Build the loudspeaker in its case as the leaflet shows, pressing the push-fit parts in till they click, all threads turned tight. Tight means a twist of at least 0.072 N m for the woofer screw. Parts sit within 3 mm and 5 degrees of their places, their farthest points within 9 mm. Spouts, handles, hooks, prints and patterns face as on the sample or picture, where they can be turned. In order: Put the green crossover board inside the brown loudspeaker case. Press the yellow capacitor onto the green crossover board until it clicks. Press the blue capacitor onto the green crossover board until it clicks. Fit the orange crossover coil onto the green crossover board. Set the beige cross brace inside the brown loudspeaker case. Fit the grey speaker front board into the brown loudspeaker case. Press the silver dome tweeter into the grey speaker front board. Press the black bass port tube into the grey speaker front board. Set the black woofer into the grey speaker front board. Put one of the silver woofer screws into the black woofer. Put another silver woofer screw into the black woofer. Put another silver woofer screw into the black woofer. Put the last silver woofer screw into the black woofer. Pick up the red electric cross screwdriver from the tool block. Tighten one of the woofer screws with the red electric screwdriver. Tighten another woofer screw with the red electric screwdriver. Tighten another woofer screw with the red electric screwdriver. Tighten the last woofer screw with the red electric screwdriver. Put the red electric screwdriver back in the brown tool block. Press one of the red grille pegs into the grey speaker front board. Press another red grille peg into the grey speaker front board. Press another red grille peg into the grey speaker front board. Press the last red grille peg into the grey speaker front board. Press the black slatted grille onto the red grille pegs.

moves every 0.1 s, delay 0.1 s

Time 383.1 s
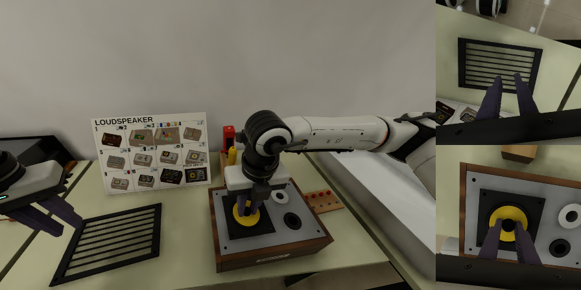C539 R520600298500600500599500516025e595539304 L413590284500600500414500449024e367525224

R500500500
R500499500500500500500
hold
hold
hold
R500500500500500500510
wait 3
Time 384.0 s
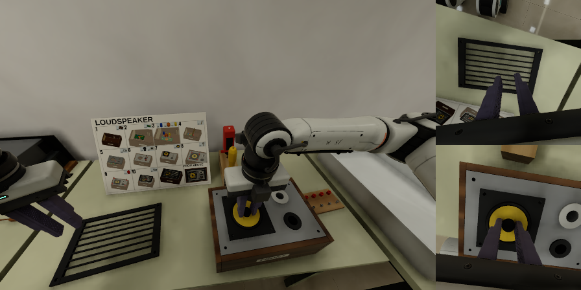C539 R520601298500600500599500516025e595539304 L413590284500600500414500449024e367525225

hold
hold
R500499499
R500495499
R501490500
R506487502
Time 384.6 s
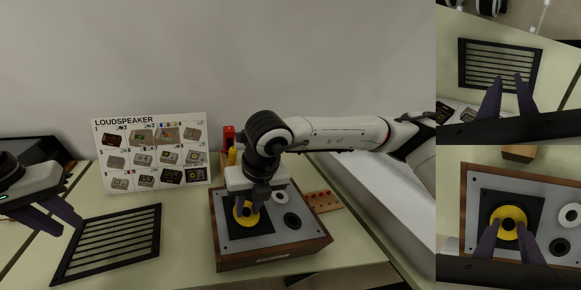C539 R520599298500600500599500516035e595539304 L413590284500600500414500449024e367525225

R513486503500500500485
R523488505
R531491508
R540497510500501500500
R546503511
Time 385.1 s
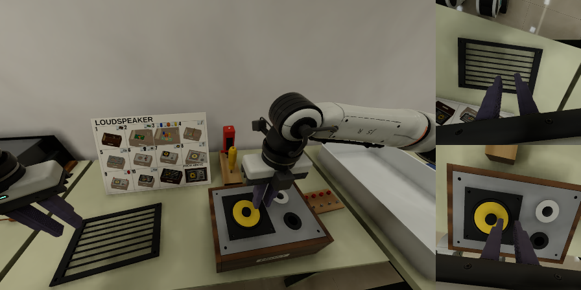C539 R532593301500600501599500516020e604536298 L413590284500600500414500449024e367525224

R549506512
R550507512500501499500
R550508512
R550508513
R550507513
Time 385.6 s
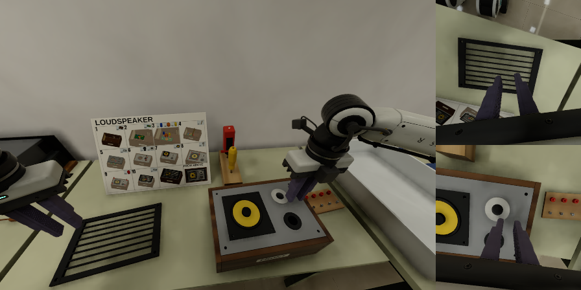C539 R559597307500600500599500514020e625538278 L413590284500600500414500449024e367525224

R548508512500501500500
R544511511
R538516509
R529521507
R520525505
